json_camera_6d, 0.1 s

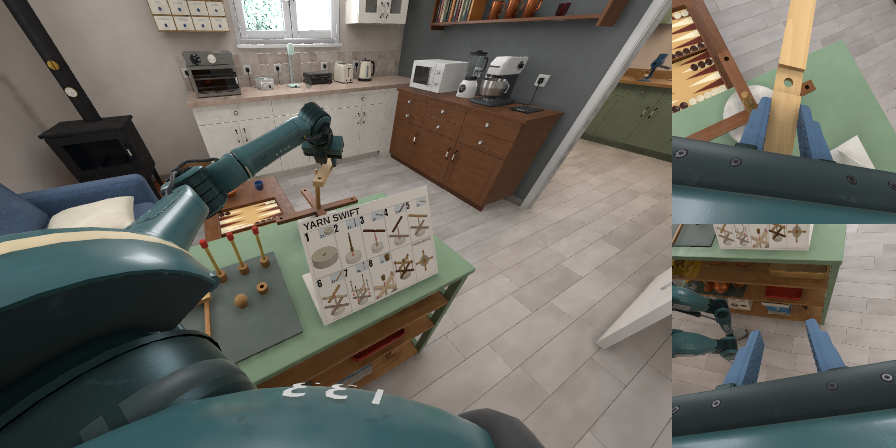R 599 159 239, -54 20 82, 69 -47 56, 48. L -25 -201 727, 12 20 97, 98 14 -15, 29. Base. Head 34 40. Camera 622, 0 -77 -64
{"right": {"position": [0.599, 0.159, 0.239], "rotation": [-0.491, -0.863, -0.116, 0.686, -0.466, 0.560], "gripper": 0.048}, "left": {"position": [-0.025, -0.201, 0.727], "rotation": [0.164, -0.970, 0.179, 0.979, 0.138, -0.152], "gripper": 0.029}, "base": [0.000, 0.000, 0.000], "head": [0.590, 0.699]}

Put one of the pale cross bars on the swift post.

{"right": {"position": [0.599, 0.159, 0.239], "rotation": [-0.491, -0.863, -0.117, 0.686, -0.466, 0.560], "gripper": 0.047}, "left": {"position": [-0.025, -0.200, 0.728], "rotation": [0.037, -0.982, 0.183, 0.999, 0.033, -0.025], "gripper": 0.000}, "base": [0.000, 0.000, 0.000], "head": [0.589, 0.699]}
